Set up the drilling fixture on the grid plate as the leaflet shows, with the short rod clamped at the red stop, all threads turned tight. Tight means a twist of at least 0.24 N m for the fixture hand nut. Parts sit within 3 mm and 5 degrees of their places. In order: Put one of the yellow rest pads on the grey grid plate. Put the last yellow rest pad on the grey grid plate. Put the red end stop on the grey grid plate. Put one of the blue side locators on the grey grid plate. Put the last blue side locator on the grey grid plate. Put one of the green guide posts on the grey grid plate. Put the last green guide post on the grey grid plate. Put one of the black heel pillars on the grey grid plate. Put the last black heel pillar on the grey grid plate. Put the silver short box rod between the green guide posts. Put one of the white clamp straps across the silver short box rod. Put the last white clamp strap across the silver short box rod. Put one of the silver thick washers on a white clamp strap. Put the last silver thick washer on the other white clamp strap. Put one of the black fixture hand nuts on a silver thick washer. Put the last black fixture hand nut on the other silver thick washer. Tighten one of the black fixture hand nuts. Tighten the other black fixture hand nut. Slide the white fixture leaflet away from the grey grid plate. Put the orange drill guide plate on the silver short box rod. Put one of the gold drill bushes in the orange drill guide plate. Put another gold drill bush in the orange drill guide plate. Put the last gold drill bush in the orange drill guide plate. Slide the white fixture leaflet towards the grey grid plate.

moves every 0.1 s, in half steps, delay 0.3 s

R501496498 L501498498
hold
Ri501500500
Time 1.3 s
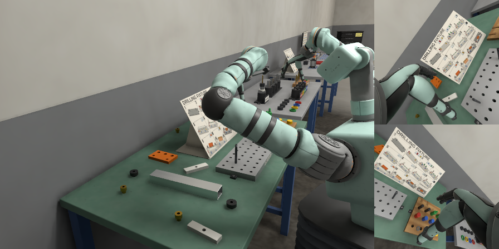C521 R619561561500600500434500575081t513490603i518589604m503590605e696557553 L542572504500600499566500425080t513510603i518411604m503410605e520550425

R500498496m501500500 L500496496
Ri502500500m502500500
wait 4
R502500501i500499500 L497498496
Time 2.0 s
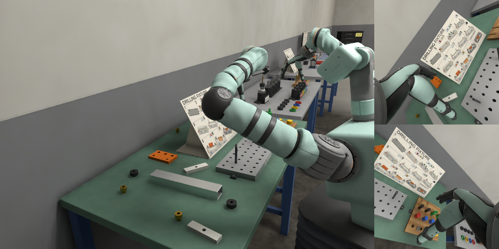C521 R619561561500600500434500575081t513490603i520589604m505590605e696557553 L542572503500600499566500425080t513510603i518411604m503410605e520550425

R506514519t500506501i500491501m500494500 L476506485
R508534540500504500500t500511501i500486501m500488500 L451514472500504500500
R510550555500510500500t500512501i500487501m500488500 L431520464500516500500
R513558566502516501500t500511500i500495500m500489500 L420524458500524500500
R513562570502518501500t500504500i500497500m500495500 L415528456500524500500
R513562570501518498500i500500499m500499500 L415528456500522500500
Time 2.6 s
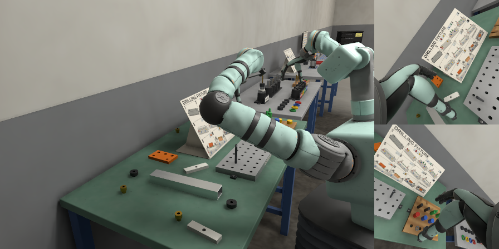C521 R620565566500600499435500576075t513495604i520580605m505584605e699560553 L537574501500600500565500424080t513510603i518411604m503410605e518553420

R514562568500516500500t500510500i500494500m500495500 L417526457500520500500
R516564569502514501500t500502500i500499500m500498500 L417526457500520500500
R515562571502514501500t500508500i500496500m500496499 L417526457500520500500
R515562571502514501500t500497500i500502500m500501500 L417528457501518503500
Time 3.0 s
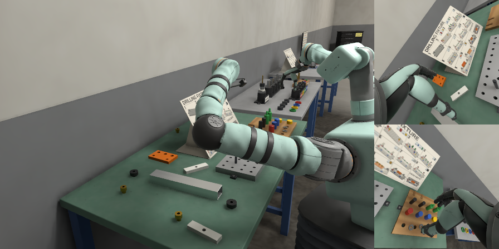C521 R622578580500600500443500582058t513504605i520574606m505575605e703566553 L520580493500600500553500415080t513510603i518411604m503410605e513565405

R515564571503514499500 L417528457501520503500
R513564570503512499500 L418528458500522500500
R513564570500512500500 L422530459500520500500
R515564571500514500500 L429532463499518502500
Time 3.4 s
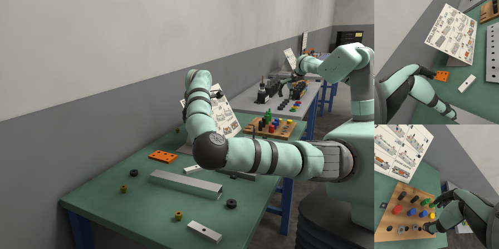C521 R625592595500600499453501588049t513510605i520571605m505571605e705571554 L501586484501600500539500408080t513510603i518411604m503410605e513571392

R513564570502516501500 L449530473499512502500
R512566567502516501500 L470528484499506502500
R513566561502514501500 L487514491
R513564554503512499500 L498502495
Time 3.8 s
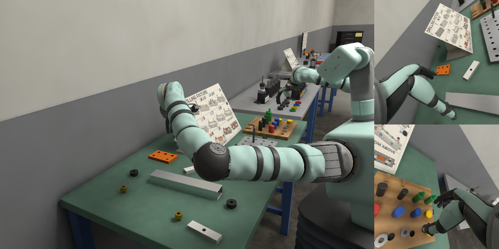C521 R628609614500600499463501593054t513506605i520573605m505573605e702578556 L481594474501600500522500403080t513510603i518411604m503410605e514575388

R508554536503508499500
R504540518502504501500
R501520507
R500504500
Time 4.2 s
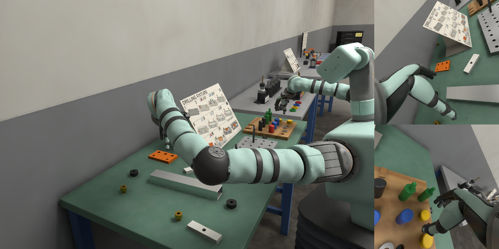C521 R631624628501600499473501596055t513506605i520573605m505573605e696585559 L477598472500600500520500402080t513510603i518411604m503410605e513577388

hold
hold
hold
hold
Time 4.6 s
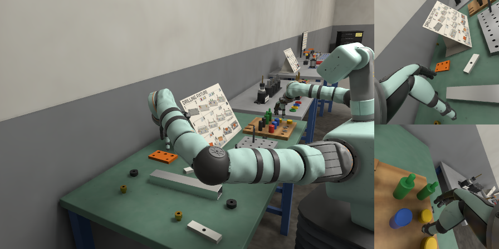C521 R631630631500600500474501597055t513506605i520573605m505573605e695588560 L477598472500600500520500402080t513510603i518411604m503410605e513577388

R501494498 L503496499
R502492496 L504494497
R502494496
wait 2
R501512498t500502500i500497500m500497500
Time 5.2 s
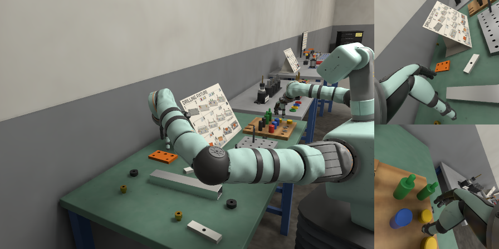C521 R631629630500600500474500597055t513506605i520573605m505573605e695588560 L477598472500600500520500402080t513510603i518411604m503410605e513577388

R499526497502500501500t500504500i500495500m500495500
R499530497m500495500
R501526498t500504500i500495500m500495500
R503518499t500504500i500495500m500495500
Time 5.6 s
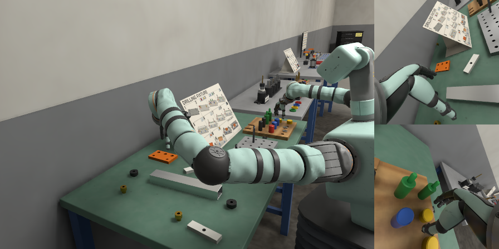C521 R631632630500600500474500597053t513507605i520571605m505572605e695589560 L477598472500600500520500402080t513510603i518411604m503410605e513577388

R503512499t500504500i500495500m500495500
R501504498t500504500i500495500m500495500
Rt500504500i500495500m500495500
Rt500504500i500495500m500495500
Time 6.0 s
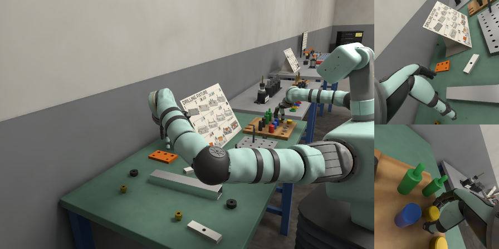C521 R631637630500600500474500597042t513511605i520565605m505565605e695591559 L477598472500600500520500402080t513510603i518411604m503410605e513577388

Rt500505500i500495500m500495500
Rt500505500i500495500m500495500
Rt500505500i500499500m500500499
Rt500502499i500498499m500498499
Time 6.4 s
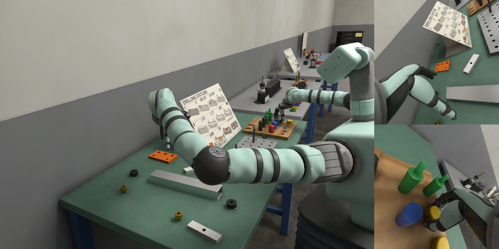C521 R631638630500600500474500597033t513515605i520560605m505560606e695592559 L477598472500600500520500402080t513510603i518411604m503410605e513577388

R502498496t500507498i500496499m500495498
Rt501512497i499492498m500492498
Rt501513497i499492498
R502492496
R502486496
R501470498m500492497
R500452496
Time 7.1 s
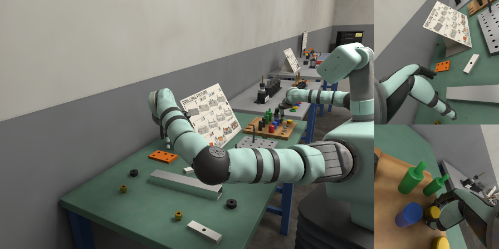C521 R631638630500600500474500597026t513519604i520557605m505558605e695592559 L477598472500600500520500402080t513510603i518411604m503410605e513577388

R497438485t500511498i499494499m500494498
R486430470
R471436447t501513497i499493499m500493498
R457448426
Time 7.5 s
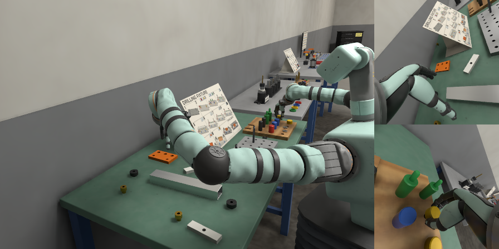C521 R631631630500600501474499597026t513519604i520557605m505558605e695589559 L477598472500600500520500402080t513510603i518411604m503410605e514577387

R450462413
R449476408i499494498
R447484407
R446488404e471490508
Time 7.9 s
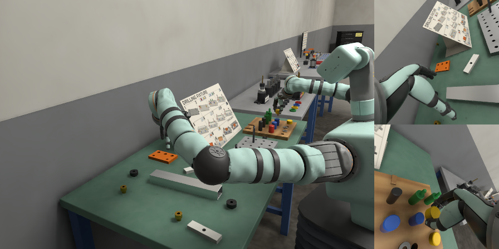C521 R623619617500600501474499597026t513519604i520557606m506558605e696584559 L477598472500600500520500402080t513510603i518411604m503410605e513577388

R446490404e464488508
R448490405
R448488405
R446490404
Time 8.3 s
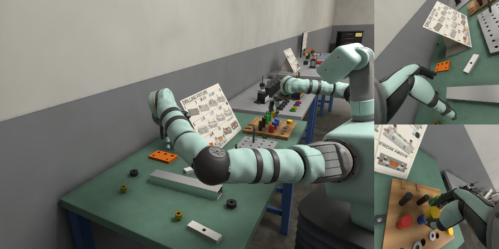C521 R612616597500600501475499597026t513519604i520557605m506557605e693581560 L477598472500600500520500402080t513510603i518411604m503410605e513577388

R445490406
R447490407
R449492408
R453496412
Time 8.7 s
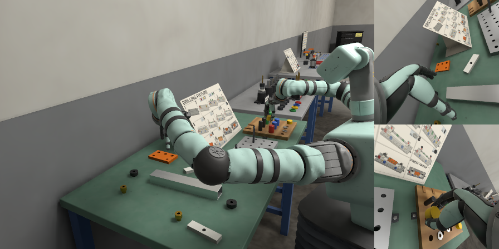C521 R600615576500600501475499597026t513519604i520557605m506557605e682579562 L477598472500600500520500402080t513510603i518411604m503410605e513577388

R461504428
R471516447
R486542470
R500564491e487552504
